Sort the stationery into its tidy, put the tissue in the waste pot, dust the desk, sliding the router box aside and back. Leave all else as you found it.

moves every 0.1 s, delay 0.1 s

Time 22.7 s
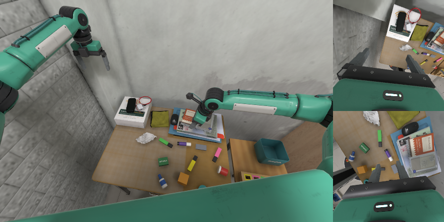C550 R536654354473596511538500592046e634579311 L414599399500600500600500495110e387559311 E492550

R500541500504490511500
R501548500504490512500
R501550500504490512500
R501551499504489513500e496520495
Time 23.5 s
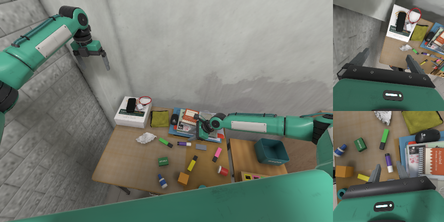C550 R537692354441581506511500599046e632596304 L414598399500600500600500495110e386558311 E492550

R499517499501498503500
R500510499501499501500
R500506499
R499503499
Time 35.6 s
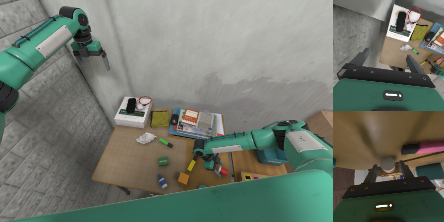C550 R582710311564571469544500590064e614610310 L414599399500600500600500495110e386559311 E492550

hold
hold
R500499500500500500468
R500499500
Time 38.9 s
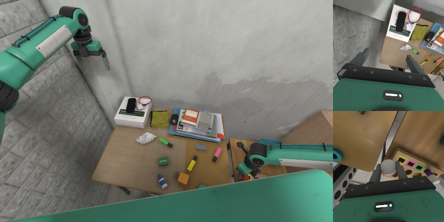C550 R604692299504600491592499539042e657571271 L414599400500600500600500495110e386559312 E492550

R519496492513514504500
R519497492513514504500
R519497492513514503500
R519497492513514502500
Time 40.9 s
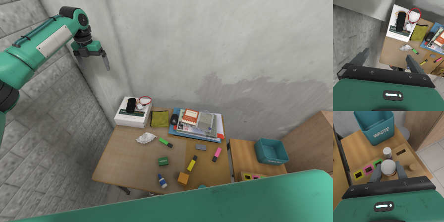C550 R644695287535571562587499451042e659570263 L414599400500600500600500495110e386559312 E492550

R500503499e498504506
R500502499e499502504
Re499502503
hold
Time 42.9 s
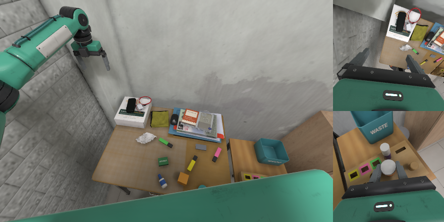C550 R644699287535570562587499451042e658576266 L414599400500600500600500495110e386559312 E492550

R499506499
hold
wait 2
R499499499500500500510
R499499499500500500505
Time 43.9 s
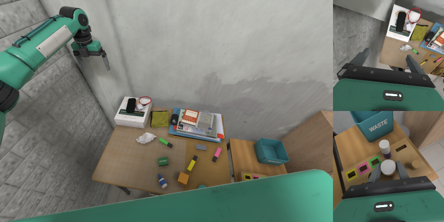C550 R644701287535570562587499451047e658577266 L414599400500600500600500495110e386559312 E492550

R494480489
R493476488
R486479490498498501500
R474485493492494504500
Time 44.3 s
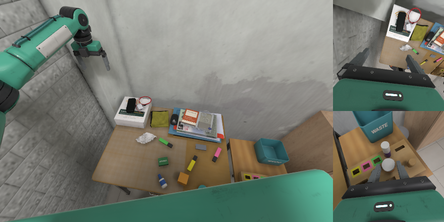C550 R642693283535570562587499452047e659570263 L414599400500600500600500495110e386559312 E492550

R462491498488491506500
R452495502486490507500
R445497505485489506503
R443498506485489506500
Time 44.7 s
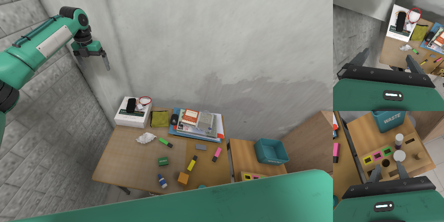C550 R625690282522583551593498463047e660566262 L414599400500600500600500495110e386559312 E492550

R441499506485489506500
R441499505485489505500
R440499505484489504500
R441499506484489504500e488525529
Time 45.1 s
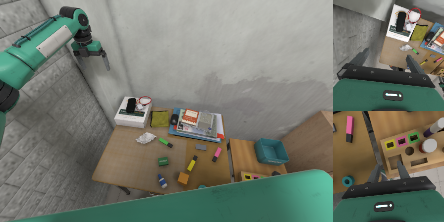C550 R601690285509594534598499478050e658572267 L414599400500600500600500495110e386559312 E492550

R442500506484489503503
R442500507484489502500
R443501505483490501500
R443501506483490501500
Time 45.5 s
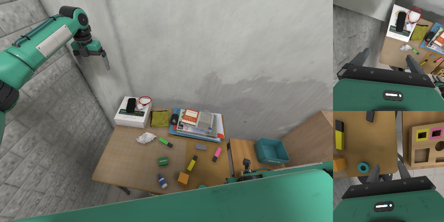C550 R577691288502599512600499494053e650584283 L414598400500600500600500495110e387558312 E492550

R443502506483489500500e460529553
R444502506484489499500e454526554
R444502507484490499500e449524551
R445503507484490498500
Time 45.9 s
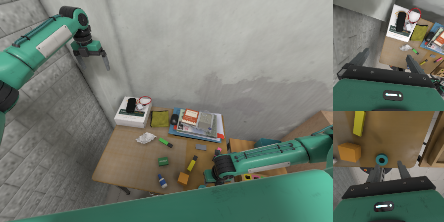C550 R553692291502599488600499509053e632596304 L414599400500600500600500495110e386559312 E492550

R446503507484490498500
R445503507483490497500
R446503508484490496500
R446503508484490496500e431517528
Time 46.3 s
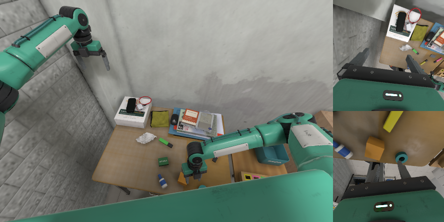C550 R528694295511592463597499526053e606606319 L414599399500600500600500495110e387559311 E492550

R446504508485490496500e429515522
R448504509485490495500
R451504508486490495500
R455504507487491495500
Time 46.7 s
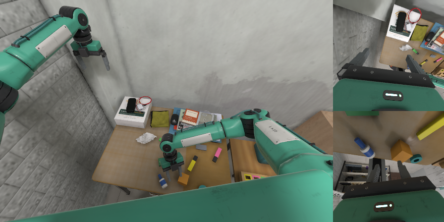C550 R509696299522582447592500538053e577612326 L414599399500600500600500495110e387559311 E492550

R464505505490493495500
R476505503493495496500
R487505502496496498500
R495504501498498499500
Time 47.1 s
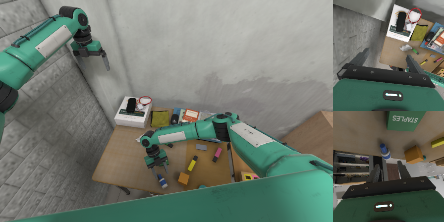C550 R495698301533572439588500547053e559616324 L414599399500600500600500495110e387559311 E492550

R499503500499499500500
R500502500
R500501500500500500500
hold
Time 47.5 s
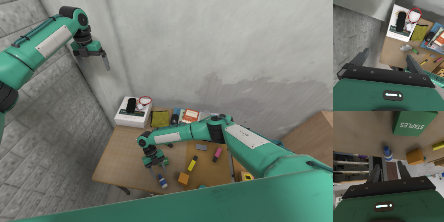C550 R494699301534571438588500548053e556617323 L414599399500600500600500495110e387559311 E492550

hold
hold
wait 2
R502500499
R503500499
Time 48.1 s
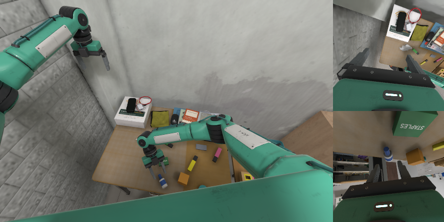C550 R494699301534571438588500548053e556617323 L414599399500600500600500495110e387559311 E492550

hold
hold
hold
R502506497
R503512495500499500500
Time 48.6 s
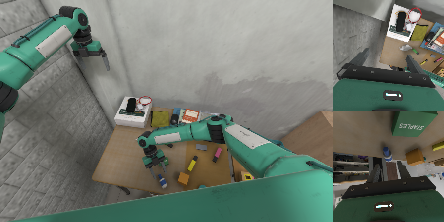C550 R494700301534571438588500548053e557617323 L414599399500600500600500495110e387559311 E492550

R504516494
R504517494
R504516494e495505495
R504515493
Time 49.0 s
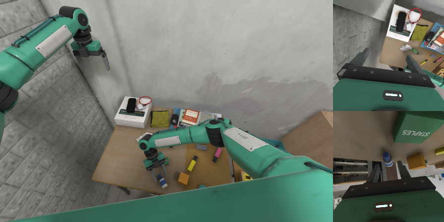C550 R496707299535571438587500549053e555620320 L414599399500600500600500495110e387559311 E492550

R503513494
R504512494
hold
R501502498
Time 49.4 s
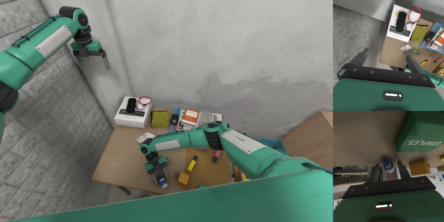C550 R497712297535571438587500549053e555622318 L414599399500600500600500495110e387559311 E492550

hold
R501499499500500500469
hold
hold
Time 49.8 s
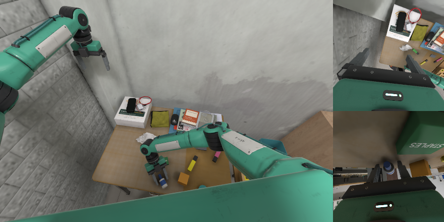C550 R497712297535571438587500549032e555622318 L414599399500600500600500495110e387559311 E492550

hold
R501496499
R501490499
R501484500
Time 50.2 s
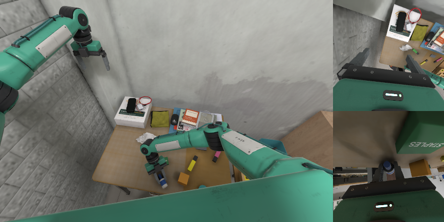C550 R497711297535571438587500549030e555622319 L414599399500600500600500495110e387559311 E492550

R501478500
R501477499
R501481499
R501488499
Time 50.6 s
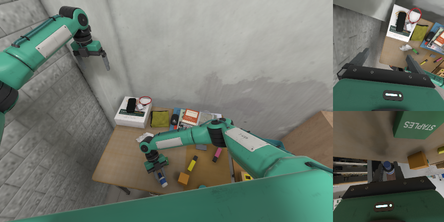C550 R497703297535571438587500549030e559619322 L414599399500600500600500495110e387559311 E492550

hold
hold
hold
R505494499503503502500e511494505
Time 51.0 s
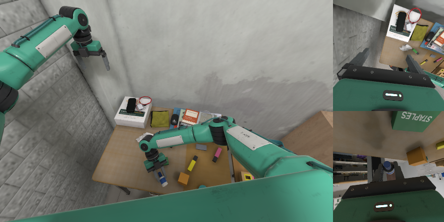C550 R497701297535571438587500549030e559618322 L414599399500600500600500495110e387559311 E492550

R510489498507507504500
R521487497510510505500
R531488495512512505500
R537489495513512505500
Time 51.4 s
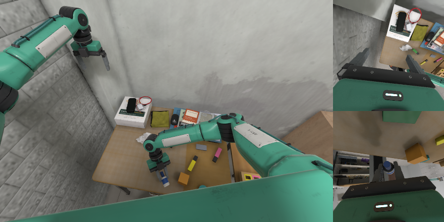C550 R503698296525579444592500539030e576614325 L414599399500600500600500495110e387559311 E492550

R540490494513513505500
R541491494513513504500e559483492
R542492495514513503500
R542493496514512502500
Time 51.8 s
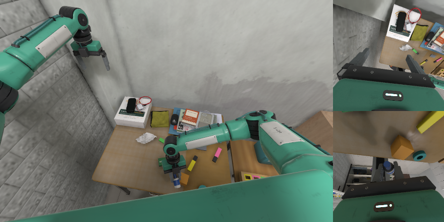C550 R521693294508591460598500519030e601606321 L414598399500600500600500495110e387558311 E492550

R544494496514513502500
R544494496514513501500
R544495497515512501500
R545496497515512500500e544482469
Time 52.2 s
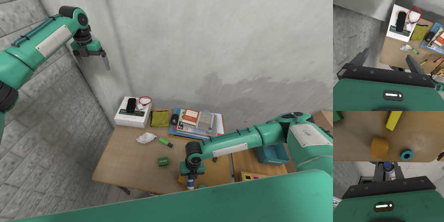C550 R537691293501597477600500503030e624600310 L414598399500600500600500495110e386558311 E492550

R545496497515513499500e541482468
R545497497515513498500e538483466
R546498497515513497500e535483465
R546498497514512497500
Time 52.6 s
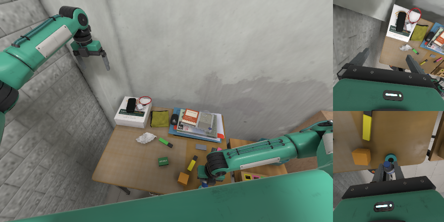C550 R556690292500600498599500485030e640593296 L414598399500600500600500495110e386558311 E492550

R547498498514513496500
R547498498515513496500
R547498498515512495500
R548499497514512494500
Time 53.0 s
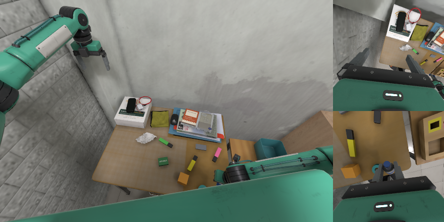C550 R575689292507598519594500467030e651585281 L414599400500600500600500495110e386559312 E492550

R548499497513513494500
R549499497513513493500e510485482
R549499497513513492500e508487486
R549499497513513491500e506490489
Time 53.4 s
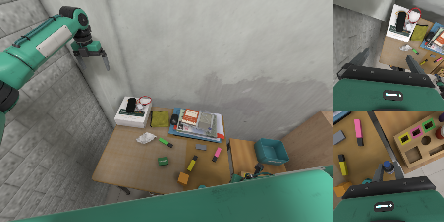C550 R599689291523590536585499448030e656578272 L414599400500600500600500495110e386559312 E492550

R549499496512513491500e504493491
R549500495512513491500
R547500495511512490500
R544501495510512490500
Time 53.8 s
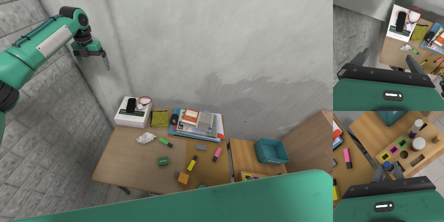C550 R617689290539581544576500435030e657576268 L414598400500600500600500495110e386559312 E492550

R539502496509511490500
R526506497507508493500
R512509498504505496500
R503508499
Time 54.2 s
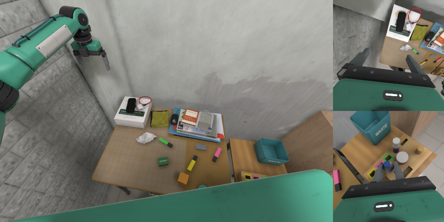C550 R631691289553570547567500425030e656579269 L414598400500600500600500495110e386559312 E492550

R501506499
R499504499
R499502499
hold
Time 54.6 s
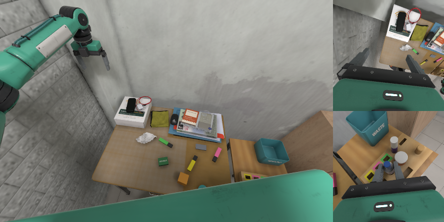C550 R631694289555569547566500425030e656581269 L414598400500600500600500495110e386559312 E492550

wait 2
R499499499
R498499499
R497499498
hold
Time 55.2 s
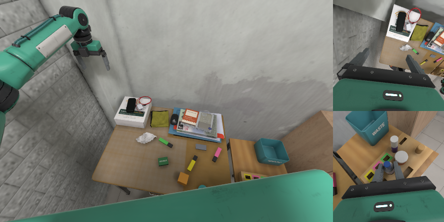C550 R631694289554570547566499425030e656581269 L414598400500600500600500495110e386559312 E492550

R499499499
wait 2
R500502500
R501504500
R500504500
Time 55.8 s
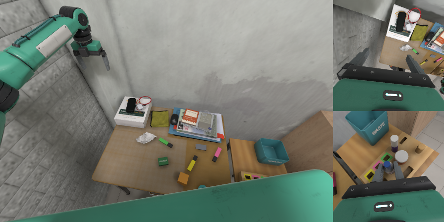C550 R631695289555569547566499425030e655582270 L414598400500600500600500495110e386559312 E492550

R499504499
R499506499
R499508499
R499510499
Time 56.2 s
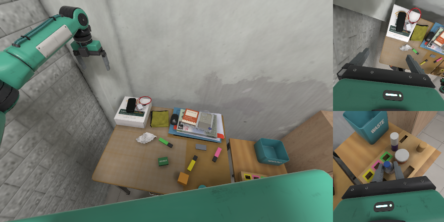C550 R631698289554569547566500425030e655585270 L414598400500600500600500495110e386559312 E492550

R500510499e494510507
R500507499
hold
hold
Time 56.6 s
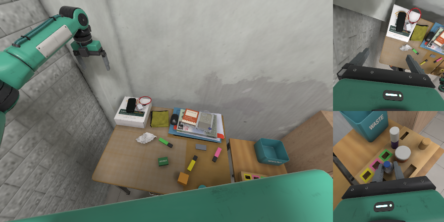C550 R631701289554570547566500425030e653587272 L414599400500600500600500495110e386559312 E492550

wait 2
R499499499500500499510
R499499499500500499507
hold
R500499499
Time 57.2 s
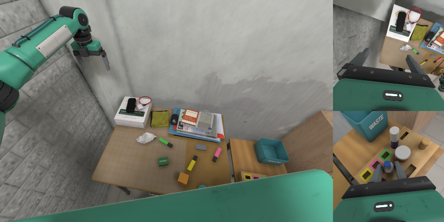C550 R631701289555569547566499425037e653587272 L414599400500600500600500495110e386559312 E492550

R499498498
R496491496
R493484493
R491479491
R488478491500500501500
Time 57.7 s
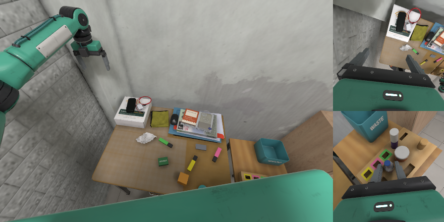C550 R629697287555569547566499425037e654585271 L414599400500600500600500495110e386559312 E492550

R478480493498498503500
R468484497495496505506
R456489501493494508500
R447494505492492509508e494508512
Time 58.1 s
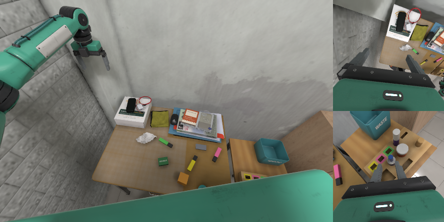C550 R619690285549574545568499427043e655582270 L414598400500600500600500495110e386559312 E492550

R443497507491492509500
R443499509491492508507
R443499508491493508500
R443499508491493508508e483521523
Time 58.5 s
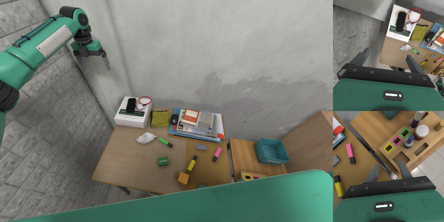C550 R593689289533586538577499436058e651590277 L414599400500600500600500495110e387559312 E492550

R443500508491493508500e480521526
R443501508490492508506e478521527
R443501508490492507500e475522528
R445501508490493507500e472521528
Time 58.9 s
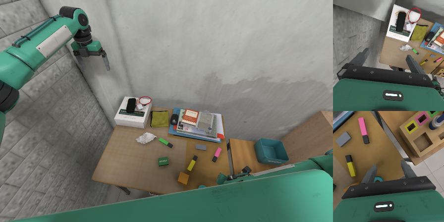C550 R572690292521593529583499444072e641599288 L414599400500600500600500495110e387559312 E492550

R444501508490493507500e469520529
R444502507490493507500e467518530
R445503507489492506500
R445503508489492506500
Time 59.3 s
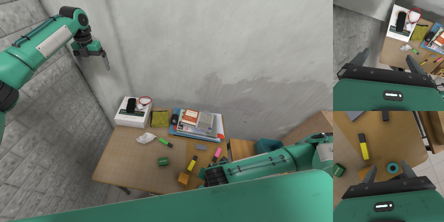C550 R549691296509598517588500453072e628607300 L414599400500600500600500495110e387559312 E492550

R451503507490494505500
R459503505492495504500e471509520
R472503503494496503500e478505515
R482503502496497503500e486503509
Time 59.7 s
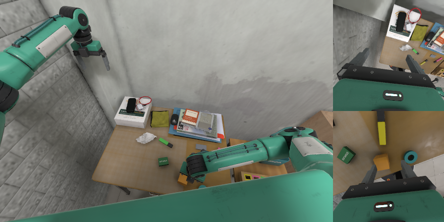C550 R530693299502600504592499461072e616612308 L414599399500600500600500495110e387559311 E492550

R490504500
R495503499499499501500
R498503499
hold
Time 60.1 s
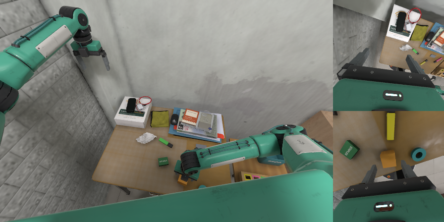C550 R526694299500600500593500463072e614613309 L414599399500600500600500495110e387559311 E492550

R500501499
hold
hold
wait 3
R502499499
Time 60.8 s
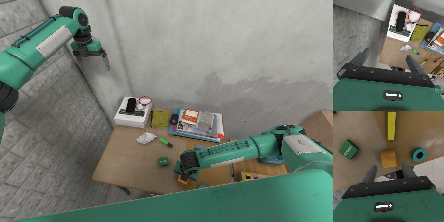C550 R526695299500600501593500463072e614613309 L414599399500600500600500495110e387559311 E492550

hold
hold
hold
R500506500
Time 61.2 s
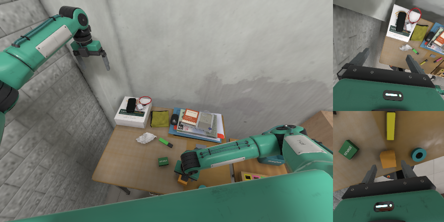C550 R526695299500600501593500463072e614613308 L414599399500600500600500495110e387559311 E492550

R500513500
R500517500
R500517500
R500517499
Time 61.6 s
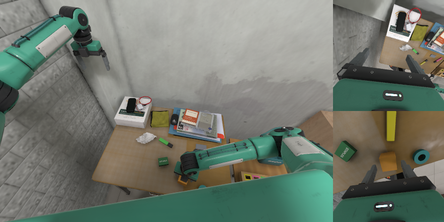C550 R526702300500600500593500463072e613615307 L414599399500600500600500495110e387559311 E492550

R501516499e495504500
R500514500
R500512500
R500507499
